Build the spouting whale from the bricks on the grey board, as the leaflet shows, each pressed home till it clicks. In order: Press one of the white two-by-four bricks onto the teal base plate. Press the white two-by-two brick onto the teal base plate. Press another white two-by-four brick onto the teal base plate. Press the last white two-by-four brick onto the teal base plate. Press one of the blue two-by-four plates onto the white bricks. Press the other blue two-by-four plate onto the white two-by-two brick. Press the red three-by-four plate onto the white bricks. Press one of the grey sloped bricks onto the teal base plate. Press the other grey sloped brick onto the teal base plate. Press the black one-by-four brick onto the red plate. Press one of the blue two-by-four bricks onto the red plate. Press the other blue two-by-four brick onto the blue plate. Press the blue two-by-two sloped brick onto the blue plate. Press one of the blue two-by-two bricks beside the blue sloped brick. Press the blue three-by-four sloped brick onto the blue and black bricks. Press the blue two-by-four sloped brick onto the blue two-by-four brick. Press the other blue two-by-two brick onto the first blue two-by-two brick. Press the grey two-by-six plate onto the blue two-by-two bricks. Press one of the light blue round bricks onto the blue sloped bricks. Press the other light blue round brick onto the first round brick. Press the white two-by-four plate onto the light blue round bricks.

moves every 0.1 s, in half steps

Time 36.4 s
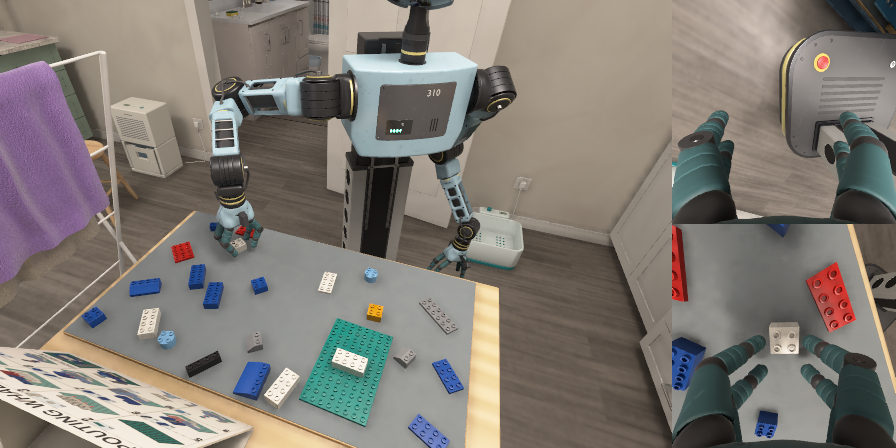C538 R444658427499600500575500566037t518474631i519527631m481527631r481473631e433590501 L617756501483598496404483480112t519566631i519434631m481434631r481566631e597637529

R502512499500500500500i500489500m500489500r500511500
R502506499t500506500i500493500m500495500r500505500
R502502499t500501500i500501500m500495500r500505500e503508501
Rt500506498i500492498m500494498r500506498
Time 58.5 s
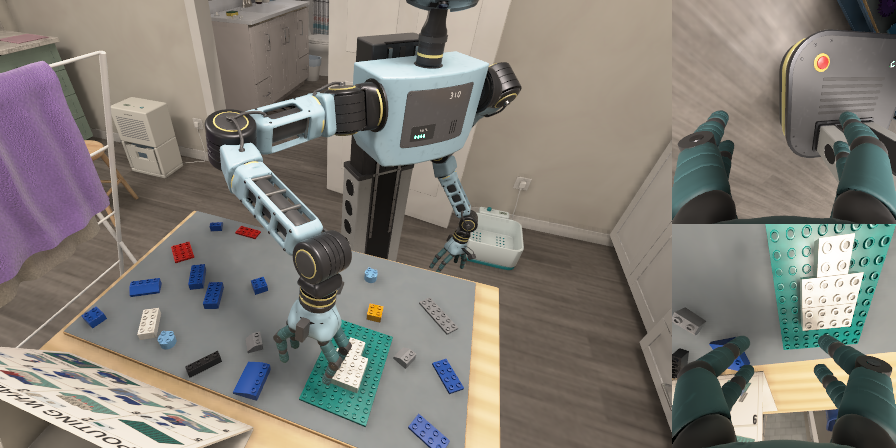C538 R492647341491598483588500453070t518457631i519543631m481543631r481457631e453577411 L620756510484598492412483457112t519566631i519434631m481434631r481566631e594636532

R341492551509546495500
R339494552509550495500e458532586
R339494552509552495500e465532581
R339496552509554493500e474530572
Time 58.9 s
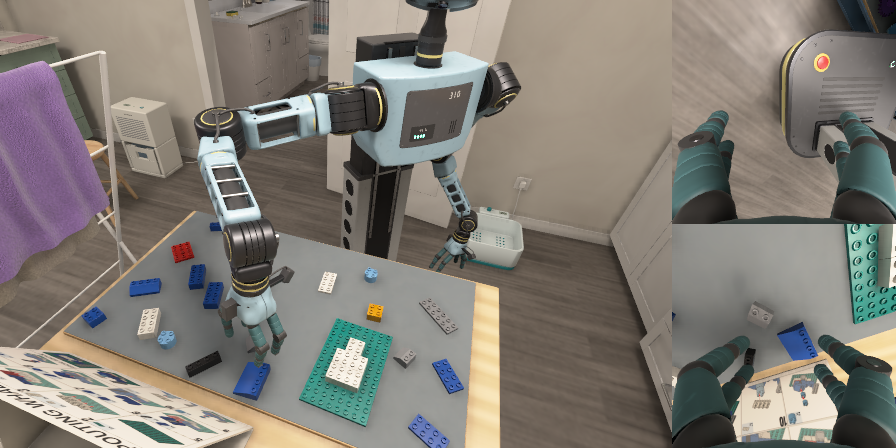C538 R464645349492599491572499430070t518457631i519543631m481543631r481457631e445582426 L620756510484598492412483457112t519566631i519434631m481434631r481566631e594636532

R339496552507554493500
R337496552507554493500
R337494552505552493500
R341494551505548493500
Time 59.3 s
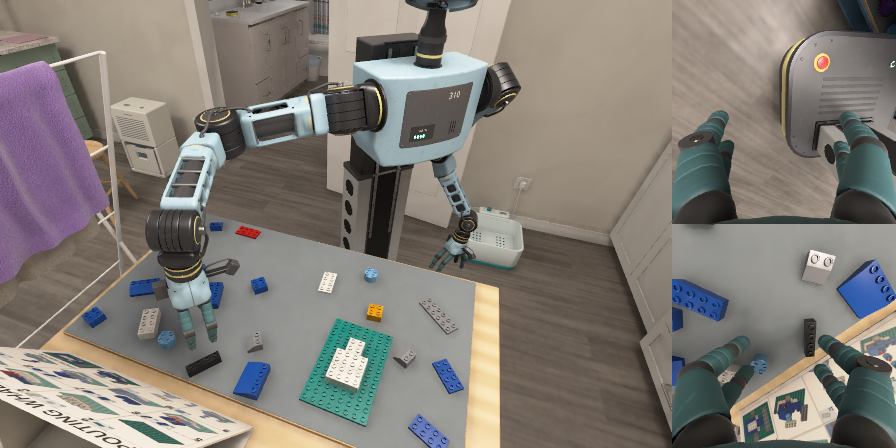C538 R436644357496600497547499412070t518457631i519543631m481543631r481457631e442585435 L620756510484598492412483457112t519566631i519434631m481434631r481566631e594636532

R347496549503544494500
R360500545503536496500e501500492
R378504539502528498500e504500485
R405516532502520500500e505500477
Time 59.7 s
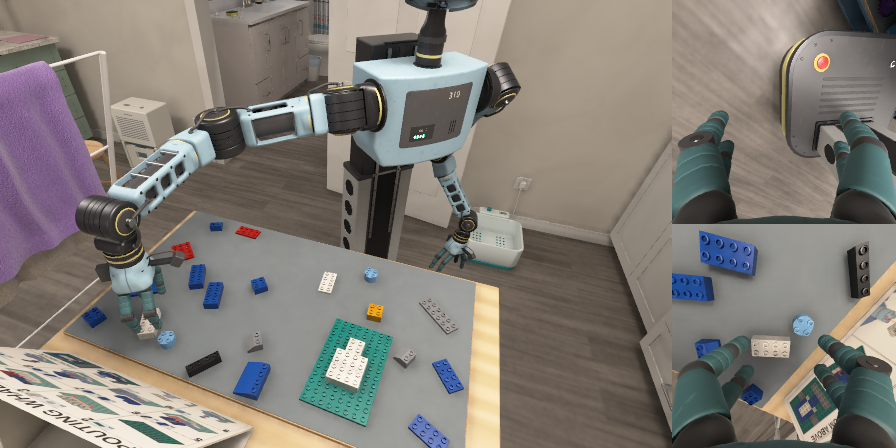C538 R412644365500600499526499403070t518457631i519543631m481543631r481457631e442585435 L620756510484598492412483457112t519566631i519434631m481434631r481566631e594636532

R430526522500514502500
R457530513500508502500
R479526507
R492516503
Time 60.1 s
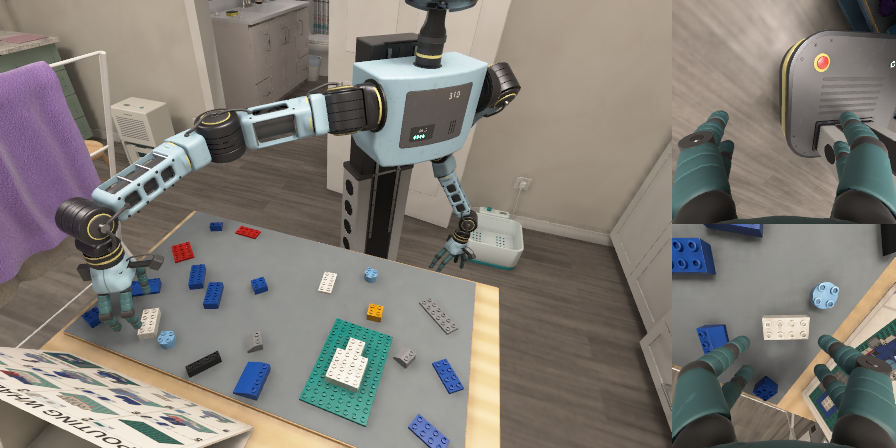C538 R402649368501600500520500402070t518457631i519543631m481543631r481457631e443584432 L620756510484598492412483457112t519566631i519434631m481434631r481566631e594637532

R500508502
hold
hold
hold
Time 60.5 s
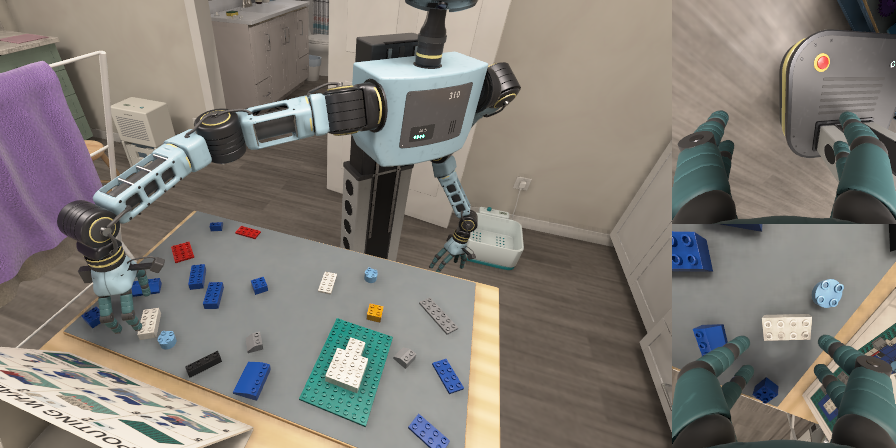C538 R402651368500600500520500402070t518457631i519543631m481543631r481457631e443585432 L620756510484598492412483457112t519566631i519434631m481434631r481566631e594636532

R504506500
R506514497
R506520497
R506524497502498500500
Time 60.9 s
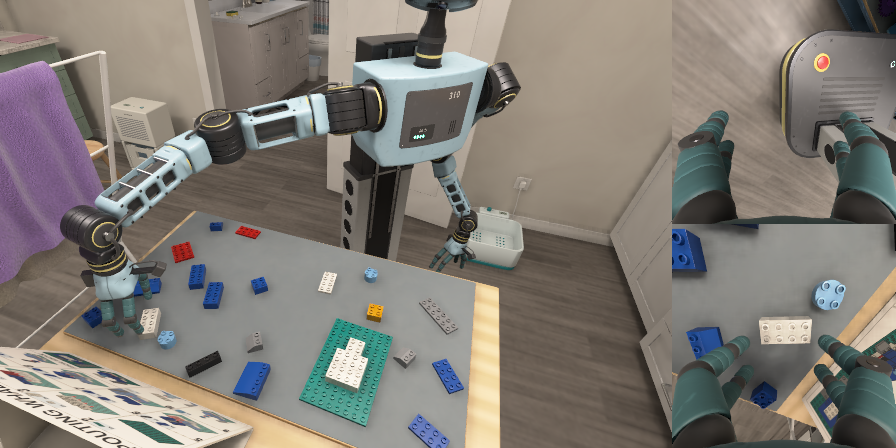C538 R403653368500600500520500402070t518457631i519543631m481543631r481457631e443585431 L620756510484598492412483457112t519566631i519434631m481434631r481566631e594636532

R506528497
R504530500
R504528500
R502522502t500507500i500494500m500495499r500506500
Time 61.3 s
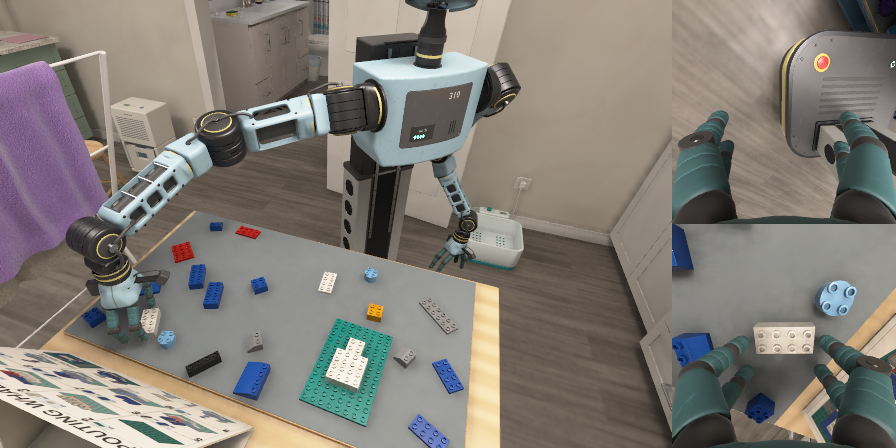C538 R403658367500600501521501402070t518457631i519543631m481543631r481457631e444585429 L620756510484598492412483457112t519566631i519434631m481434631r481566631e594636532

R502512502t500513500i500488500m500489499r500513500
Rt500513501i500488500m500488500
R502500502t500500501i500501500m500488500r500512500
Rt500506499i500490499m500493499r500507499
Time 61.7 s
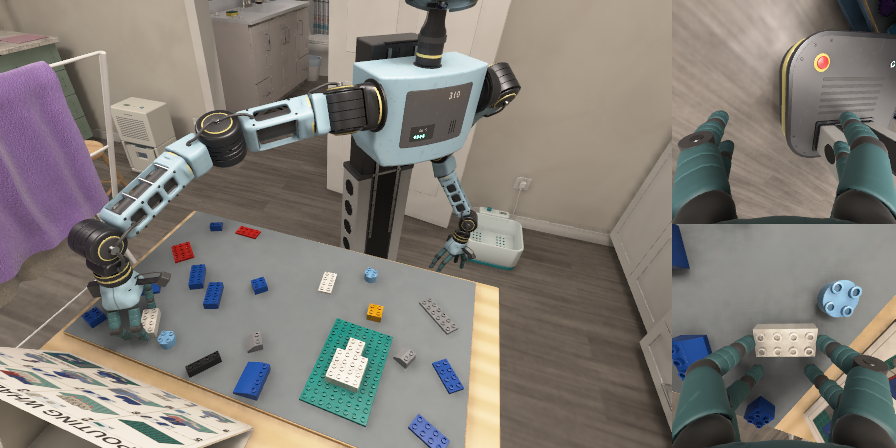C538 R403660367500600500521500402061t518463632i519540631m481530631r481471631e444585428 L620756510484598492412483457112t519566631i519434631m481434631r481566631e594636532

Rt500519496i500470494m500478494r500522494
R502500500t500530491i500454484m500464484r500536484
Rt500533489i500451480m500465482r500535482
Rt500536487i500448477m500476486r500524486
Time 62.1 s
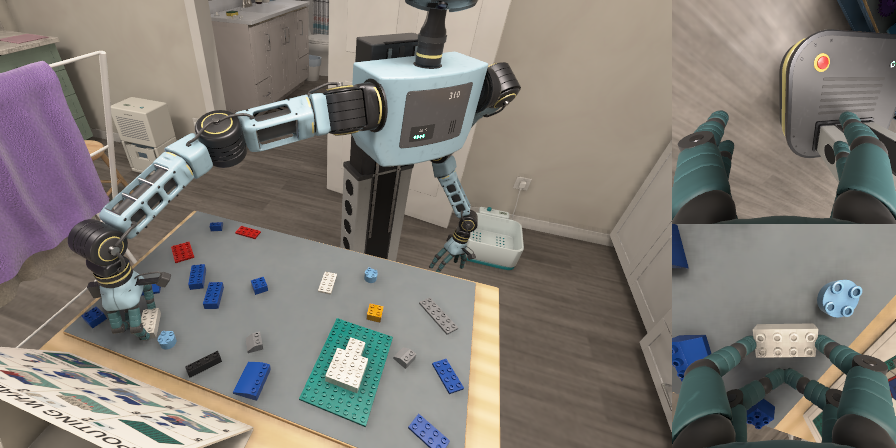C538 R403660367500600500521500402056t518466630i519538631m481505623r481495623e444585428 L620756510484598492412483457112t519566631i519434631m481434631r481566631e594636532

Rm500484491r500516491
Rt500535488
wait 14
R502496500
R502492500
R502476502
R508458501
